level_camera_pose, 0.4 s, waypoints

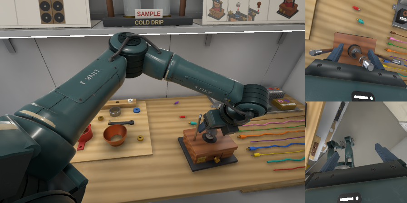R 394 178 -43, 0 100 0, 82 0 -57, 110. L 210 375 366, -7 89 46, 99 0 14, 74. Base. Head 35 35. Camera 1258, 0 58 82, 100 0 0
R599544239500600500582500443110 L552594341493589546599500514074 B500500500 E500500

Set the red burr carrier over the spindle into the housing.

L552590334493589546599500515074
